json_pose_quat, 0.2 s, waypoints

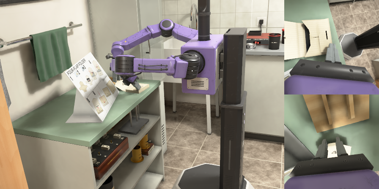R 637 -68 50, 17 -2 -98, -13 -99 0, 29. L 447 11 38, -25 -57 -79, -91 41 -1, 0. Base. Camera -295 1541 626, 40 -85 -35, -91 -40 -8
{"right": {"position": [0.637, -0.068, 0.050], "rotation": [0.006, 0.994, -0.066, 0.087], "gripper": 0.029}, "left": {"position": [0.447, 0.011, 0.038], "rotation": [0.274, 0.512, -0.794, 0.180], "gripper": 0.000}, "base": [0.000, 0.000, 0.000]}

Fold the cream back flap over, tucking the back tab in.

{"right": {"position": [0.631, -0.067, 0.058], "rotation": [0.009, 0.988, -0.062, 0.140], "gripper": 0.026}, "left": {"position": [0.447, 0.010, 0.031], "rotation": [0.272, 0.513, -0.795, 0.178]}}
